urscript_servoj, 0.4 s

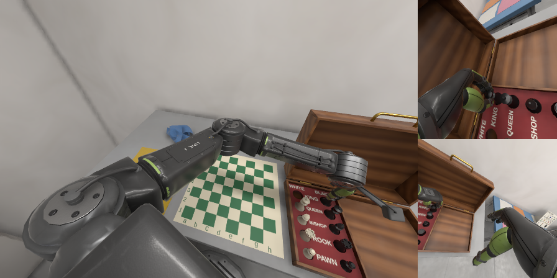R joints 106 78 -62 107 88 -98 28, 412 -396 350, 0 0 -100, 100 0 0, 96, tips 15 -12 123, 21 106 124, 4 106 125, -13 107 122, -28 104 102. L joints 81 -2 -90 75 51 -63 52, 522 -165 65, 3 0 -100, -84 54 -2, 9, tips 14 -33 125, 25 -57 126, 6 -56 126, -10 -42 58, -22 -41 53. Torso joints 345. Base. Head 37 43. Camera 88 47 539, 58 44 -68, 60 -80 0
servoj([1.8425, 1.3609, -1.0775, 1.8672, 1.5345, -1.7146, 0.4843]) # right
rq_move(0) # right
set_thumb([0.015, -0.012, 0.123]) # right
set_index([0.021, 0.106, 0.124]) # right
set_middle([0.004, 0.106, 0.125]) # right
set_ring([-0.013, 0.107, 0.122]) # right
set_little([-0.028, 0.104, 0.102]) # right
servoj([1.4143, -0.0374, -1.5730, 1.3107, 0.8954, -1.0921, 0.9129]) # left
rq_move(231) # left
set_thumb([0.014, -0.033, 0.125]) # left
set_index([0.025, -0.057, 0.126]) # left
set_middle([0.006, -0.056, 0.126]) # left
set_ring([-0.010, -0.042, 0.058]) # left
set_little([-0.022, -0.041, 0.053]) # left
set_torso([0.345])
set_base([0.000, 0.000, 0.0000])
set_head([0.6478, 0.7519])

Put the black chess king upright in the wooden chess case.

rq_move(224) # left
set_thumb([0.014, -0.030, 0.125]) # left
set_index([0.024, -0.060, 0.126]) # left
set_middle([0.006, -0.058, 0.126]) # left
set_ring([-0.010, -0.043, 0.057]) # left
set_little([-0.021, -0.041, 0.052]) # left
set_base([0.000, 0.000, -0.0002])
